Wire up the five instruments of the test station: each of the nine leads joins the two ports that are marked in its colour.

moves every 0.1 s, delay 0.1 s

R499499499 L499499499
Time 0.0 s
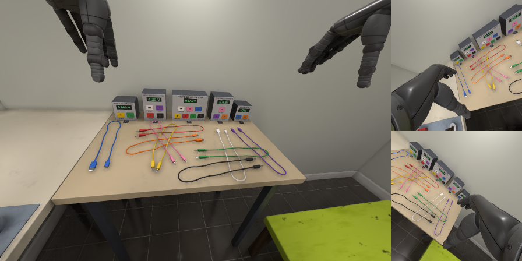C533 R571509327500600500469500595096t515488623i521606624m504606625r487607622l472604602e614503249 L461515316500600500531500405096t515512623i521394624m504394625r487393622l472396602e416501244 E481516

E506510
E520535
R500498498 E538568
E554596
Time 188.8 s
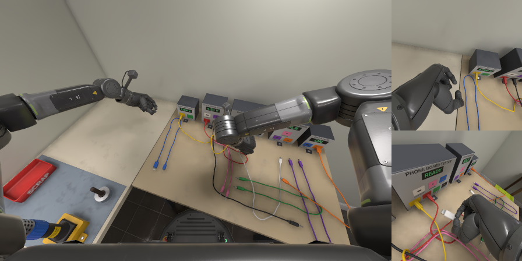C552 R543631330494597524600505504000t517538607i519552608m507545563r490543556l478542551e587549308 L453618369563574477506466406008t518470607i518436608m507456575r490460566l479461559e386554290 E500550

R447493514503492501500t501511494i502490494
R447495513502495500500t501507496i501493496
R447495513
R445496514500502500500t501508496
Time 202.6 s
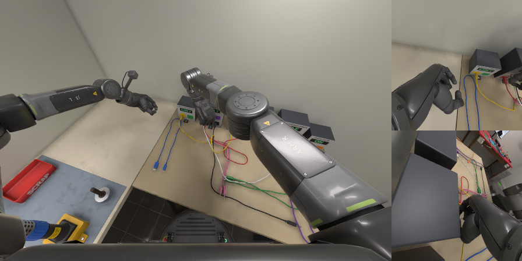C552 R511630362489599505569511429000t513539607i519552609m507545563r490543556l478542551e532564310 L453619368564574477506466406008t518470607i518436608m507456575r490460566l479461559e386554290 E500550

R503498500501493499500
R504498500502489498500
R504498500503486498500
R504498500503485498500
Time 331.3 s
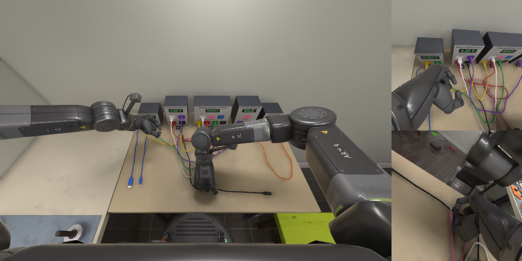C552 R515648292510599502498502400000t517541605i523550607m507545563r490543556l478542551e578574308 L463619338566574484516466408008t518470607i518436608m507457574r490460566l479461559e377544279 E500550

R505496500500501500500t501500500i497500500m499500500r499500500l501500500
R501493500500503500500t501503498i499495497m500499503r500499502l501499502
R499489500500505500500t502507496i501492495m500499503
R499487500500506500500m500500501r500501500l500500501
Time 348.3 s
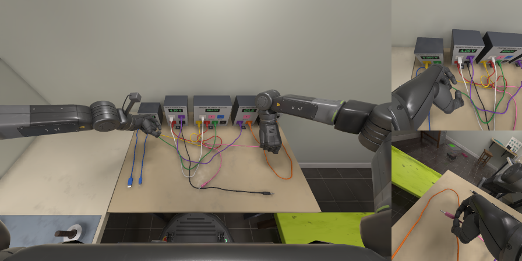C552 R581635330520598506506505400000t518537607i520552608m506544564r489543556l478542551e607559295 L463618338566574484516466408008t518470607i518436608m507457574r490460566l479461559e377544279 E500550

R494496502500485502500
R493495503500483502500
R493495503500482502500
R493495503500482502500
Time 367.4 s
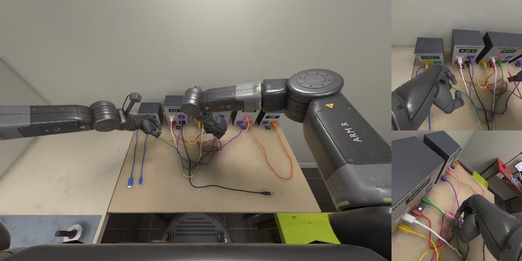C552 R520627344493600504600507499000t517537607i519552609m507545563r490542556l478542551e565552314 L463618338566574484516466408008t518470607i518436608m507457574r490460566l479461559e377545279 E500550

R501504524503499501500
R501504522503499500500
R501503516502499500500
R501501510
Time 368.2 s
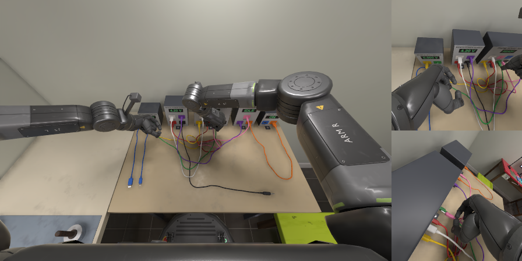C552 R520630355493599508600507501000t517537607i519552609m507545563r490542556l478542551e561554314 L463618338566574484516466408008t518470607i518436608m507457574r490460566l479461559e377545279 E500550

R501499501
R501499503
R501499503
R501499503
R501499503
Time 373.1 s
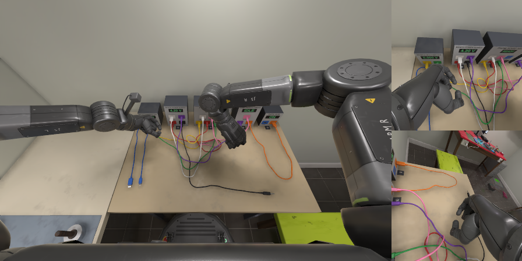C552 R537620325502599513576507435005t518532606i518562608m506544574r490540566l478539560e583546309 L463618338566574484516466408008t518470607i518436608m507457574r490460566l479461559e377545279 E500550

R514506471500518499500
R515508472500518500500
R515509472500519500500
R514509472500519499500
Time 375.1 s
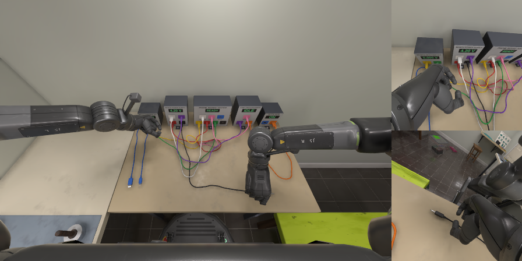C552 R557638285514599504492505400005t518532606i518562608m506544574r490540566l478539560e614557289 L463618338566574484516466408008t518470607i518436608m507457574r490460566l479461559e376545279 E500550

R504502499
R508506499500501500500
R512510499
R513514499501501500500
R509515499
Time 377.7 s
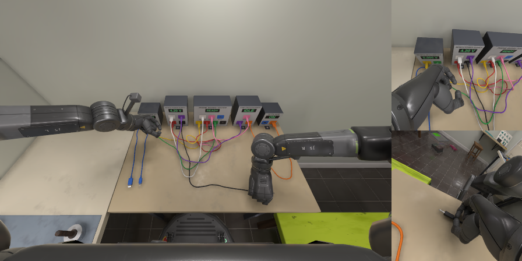C552 R562646285514599504491506401000t518537606i519552608m506544569r490541561l478540556e616561286 L463618338566574484516466408008t518470607i518436608m507457574r490460566l479461559e376545279 E500550

R501485499t501509496i502492495m500500498r500501498l500500499
R500483499
R500485499t501510495i501491494m500500498l501500499
R500490499t502511494i500490493r500500499l501501499
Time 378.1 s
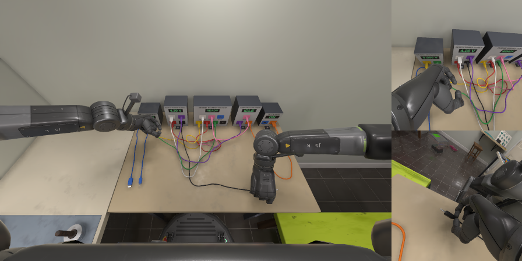C552 R562640285514599504491506401000t517537607i522552608m506544567r490542560l478540555e618558285 L463618338566574484516466408008t518470607i518436608m507457574r490460566l479461559e376545279 E500550

hold
Rt502512493i500489493m500501499r500501498l500500499
hold
Rt502513493i503488492m500501498l500500499
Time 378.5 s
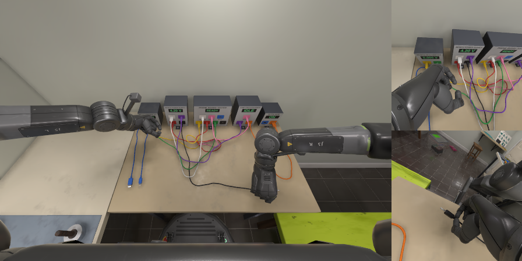C552 R562639285514599504491506401000t518538607i519552608m506544566r490542558l479541553e618557285 L463618338566574484516466408008t518470607i518436608m507457574r490460566l479461559e376545279 E500550

Rt502513492i503487491l500501499
hold
Rt502515491i503486490m500500499r500501499l500501499
hold
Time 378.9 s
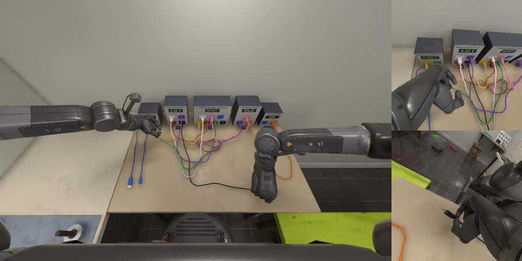C552 R562640285514599504491506401000t517538607i519551608m506545564r490543557l478542552e618558285 L463618338566574484516466408008t518470607i518436608m507457574r490460566l479461559e376545279 E500550

hold
hold
R499497502500497500500
R497494506500494500500e494495508
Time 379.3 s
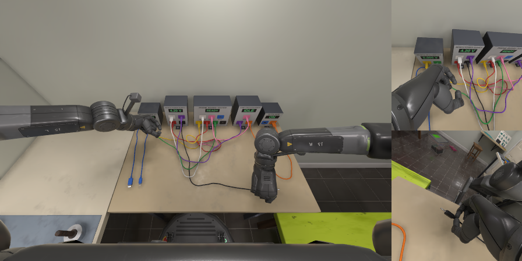C552 R562639285514599504491505401000t517538607i519552608m506545564r490543557l478542552e618558285 L463618338566574484516466408008t518470607i518436608m507457574r490460566l479461559e376545279 E500550

R494489512500489501500e489493513
R492486516500485501500e486491516
R490484519500482502500
R490484519500481502500
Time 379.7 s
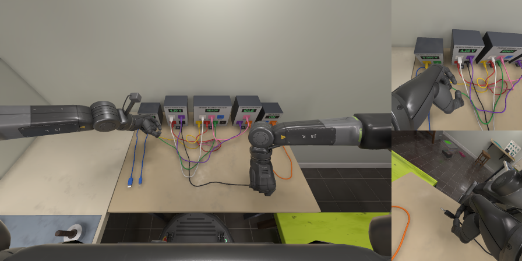C552 R560635290512599506509505401000t517538607i519552608m506545564r490543557l478542552e614555289 L463618338566574484516466408008t518470607i518436608m507457574r490460566l479461559e376545279 E500550

R490484520500481501500
R490485520500481501500t501511494i502489493m500500499r499500499l500500499
R490486520500481502500t501507496i501493495
R490488520500481502500
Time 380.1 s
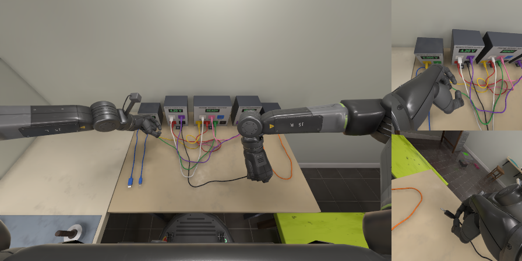C552 R555628300506599509539506408000t517538607i519551608m506545563r490543556l478542551e605551297 L463619338566574484516466408008t518470607i518436608m507457574r490460566l479461559e377545279 E500550

R490489520500481501500
R490491520500481501500
R491493520500482501500
R491494520500481501500
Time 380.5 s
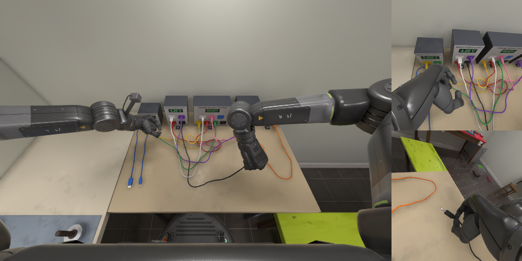C552 R551625308502600509560506420000t517538607i519552608m506545563r489543556l478542551e600549301 L463619338566574484516466408008t518470607i518436608m507457574r490460566l479461559e377545279 E500550

R491496520499481501500
R490498520499481502500e483495509
R490500520499481502500
R490502520500481501500
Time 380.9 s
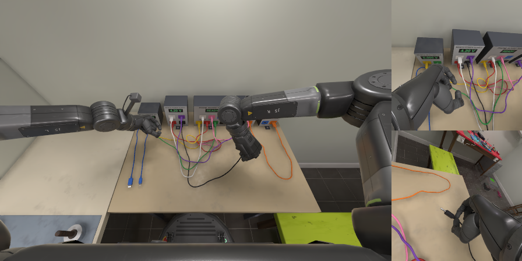C552 R546624317498600508579506439000t517538607i519552608m506545563r489543556l478542551e593547305 L463618338566574484516466408008t518470607i518436608m507457574r490460566l479461559e377545279 E500550

R491504519500481501500
R491505520499481501500
R491506520499481501500
R490508520499481501500
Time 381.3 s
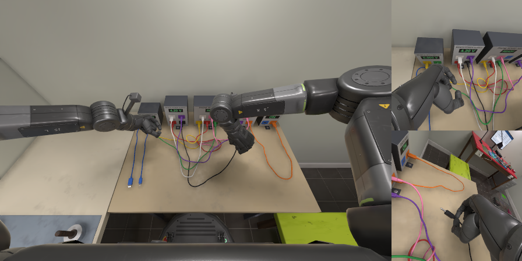C552 R542626327494600504594507467000t517538607i519552608m506545563r489543556l478542551e586547308 L463618338566574484516466408008t518470607i518436608m507457574r490460566l479461559e377545279 E500550

R490509520499481501500
R491509520499482500500
R491508518499483500500
R492507515499485501500
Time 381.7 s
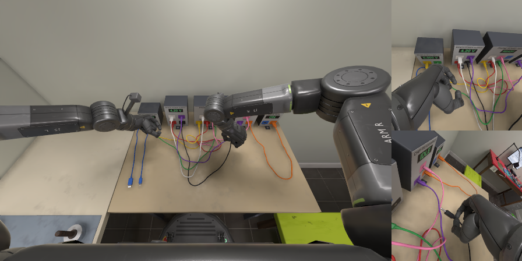C552 R537630335493600500599507492000t517538607i519552608m506545563r489543556l478542551e580549310 L463618338566574484516466408008t518470607i518436608m507457574r490460566l479461559e377545279 E500550

R495505511500489501500
R498503507500494500500
R500501502500497500500
hold
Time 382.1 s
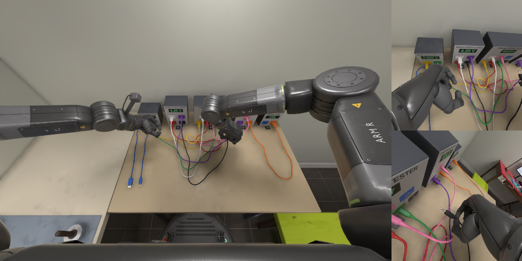C552 R535632338493600499600507504000t517538607i519552608m506545563r489543556l478542551e578550311 L463618338566574484516466408008t518470607i518436608m507457574r490460566l479461559e377545279 E500550

R501499499
hold
R501499500
R501502504499501500500
R501507510498502500500
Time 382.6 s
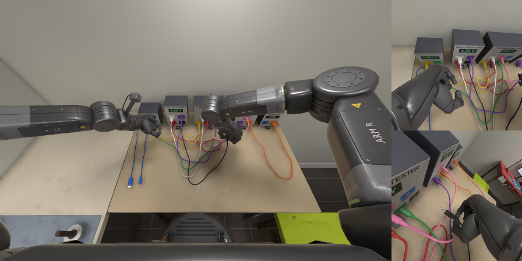C552 R535633339493600498600507503000t517538607i519552608m506545563r489543556l478542551e578550311 L463618338566574484516466408008t518470607i518436608m507457574r490460566l479461559e377545279 E500550

R500512516496504500500
R501516521495504499500
R501516523495504499500t501508496i502492495
R501514522496503499500t501509495i502491494
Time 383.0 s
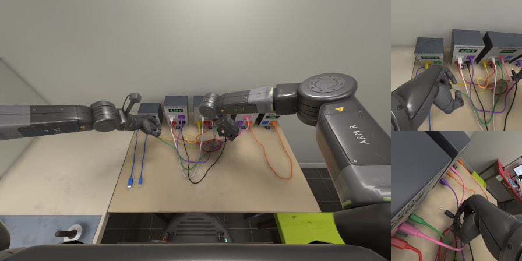C552 R536639347494599492600506497000t517538607i519552608m506545563r489543556l478542551e571556313 L463618338566574484516466408008t518470607i518436608m507457574r490460566l479461559e377545279 E500550

R501508517498502500500t501511494i502489493
R501503511t502512493i503488492
Rt502513492
hold
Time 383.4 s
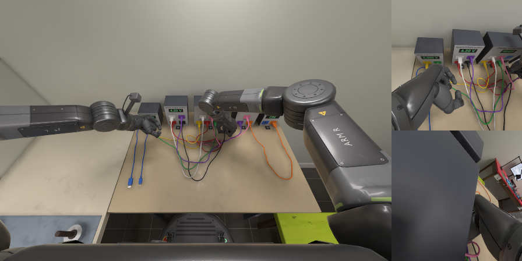C552 R536641353494599490600506495000t517538607i519551608m506545563r489543556l478542551e567558313 L463618338566574484516466408008t518470607i518436608m507457574r490460566l479461559e377545279 E500550

Ri503488491
hold
R501499500
R501499503
R500499505
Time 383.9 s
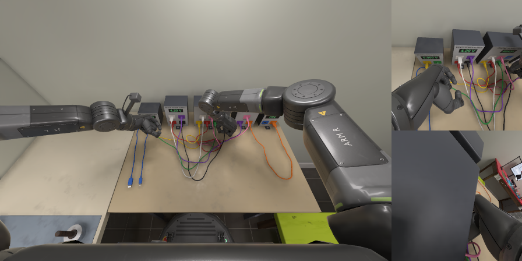C552 R536641353494599490600506495000t517538607i519551608m506545563r489543556l478542551e567558313 L463618338566574484516466408008t518470607i518436608m507457574r490460566l479461559e377545279 E500550

R500499505
R501499504
R501499503
R501498503
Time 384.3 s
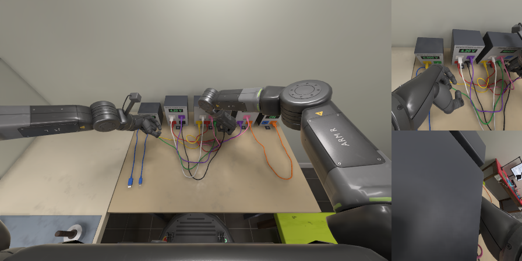C552 R536641355494599490600506495000t517538607i519551608m506545563r489543556l478542551e565559313 L463618338566574484516466408008t518470607i518436608m507457574r490460566l479461559e377545279 E500550

R501497503
R501497503
hold
Rt502515491i503486490
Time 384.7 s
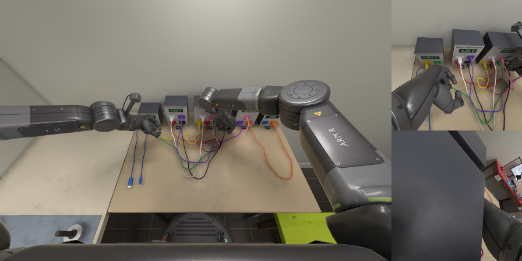C552 R535641357494599490600506495000t517538607i519552608m506545563r489543556l478542551e565559314 L463618338566574484516466408008t518470607i518436608m507457574r490460566l479461559e377545279 E500550

hold
hold
hold
hold
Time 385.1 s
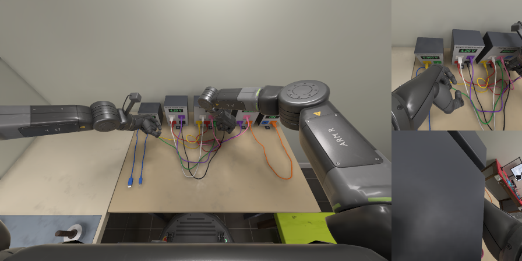C552 R535641357494599490600506495000t517538607i519552609m506545563r489543556l478542551e565559314 L463618338566574484516466408008t518470607i518436608m507457574r490460566l479461559e377545279 E500550

R501497503502500500500
R502496506503500500500
R502496508504500500500
R502497507504500500500
R501497508505500500500
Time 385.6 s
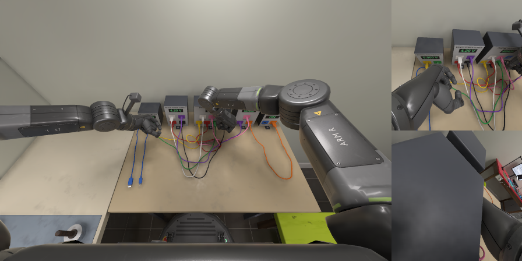C552 R536640358494600493600506495000t516538607i519552609m506545563r489543556l478542551e565559314 L463618338566574484516466408008t518470607i518436608m507457574r490460566l479461559e377545279 E500550

R502497509505501500500
R502498511505501500500
R502498512505500500500
R502497513505500500500
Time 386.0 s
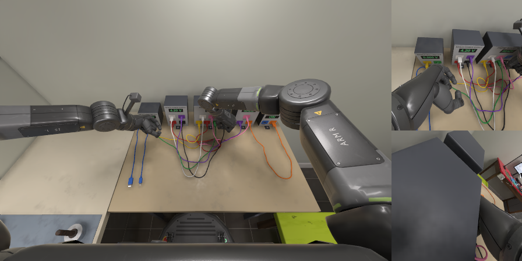C552 R535640361494600499600506495000t513539607i519552609m506545563r489543556l478542551e565558314 L463618338566574484516466407008t518470607i518436608m507457574r490460566l479461559e377545280 E500550

R502498511505500500500
hold
R502499510
R502499506
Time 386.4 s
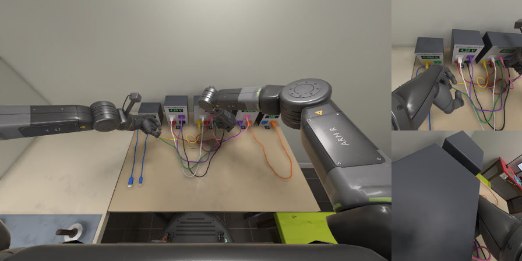C552 R535640362494600503600506496000t513539606i519553609m506545563r489543556l478542551e565558315 L463618338566574484516466407008t518470607i518436608m507457574r490460566l479461559e377545280 E500550

R502499501
R502499501
hold
hold
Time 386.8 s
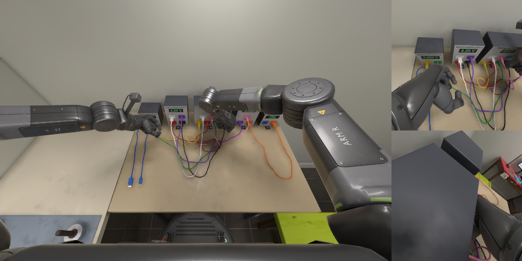C552 R536640361494600504600506496000t513539606i519552609m506545563r489543556l478542551e566557314 L463618338566574484516466408008t518470607i518436608m507457574r490460566l479461559e377545279 E500550

hold
R502499500t506513492i503487489m500500501r500500501l501499501 L494499502500502500500
R502499498t505506496i501495494m500499505r500500502l501498503 L485499506500503500500e493502491
R501499498t504497500i500505498m500499509r500499505l501498506e499497500 L471499510500505500500e488508486
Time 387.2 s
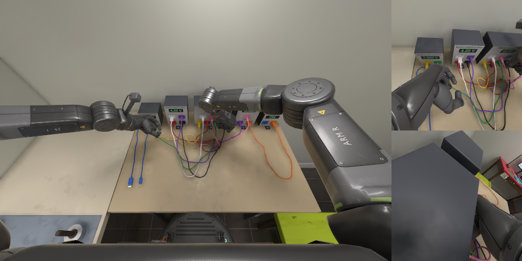C552 R536640360494600504600506496000t514538606i519552609m506545563r489543557l478541552e567557314 L461618339565574483515466407008t518470607i518436608m507457574r490460566l479461559e376545278 E500550

R501498498t503494501i499509499m500499505r500498505l501498507 L460499511500507500500
R502492497t503494501i499510500m500500502 L453498512500508500500
R502489493500501500500i499505501m500500502r500500502 L452500512500509501500
R500479489500504500500t500499500r500500502l500500501 L456498512500509500500
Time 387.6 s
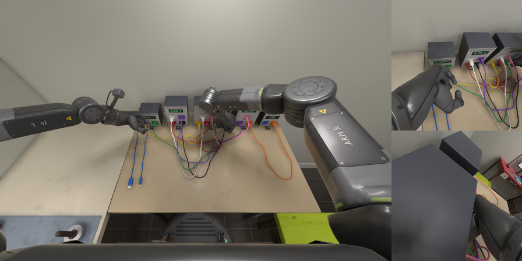C552 R536639359494600504600506496004t518533607i518562607m507544570r490541562l479539559e568555313 L444619343563574476506465407008t518470607i518436608m507457574r490460566l479461559e371549270 E500550

R498474486500507500500m500500504 L462498511501508500500
R494479486500512499500m500500502r500500502 L474499507501505500500
R490487486500516499500m500500502 L484499504500503500500
R489492487500518499500 L493499501
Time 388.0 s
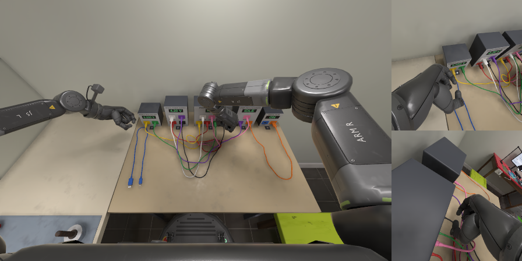C552 R535631355495600505599506486005t518532607i518562608m507543573r490541564l478539559e569551313 L430619347561574471497466406008t518470607i518436608m507457574r490460566l479461559e371551269 E500550

R489493488500519500500r500499501
R489493488500519500500
R488492488500519499500
R488492488500519499500
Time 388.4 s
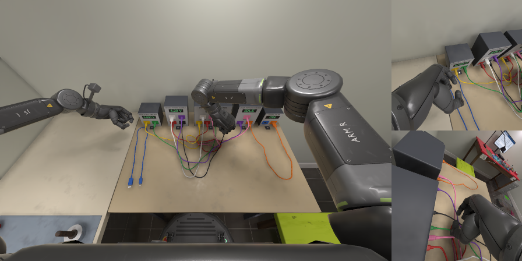C552 R530628350497600506591505460005t518532607i518562608m507543574r490540565l478539559e565552314 L428619348561573470496465406008t518470607i518436608m507457574r490460566l479461559e371552269 E500550

R488493488500519499500
R489493488500519499500
R489493488500519500500
R488493488500519500500e492498501
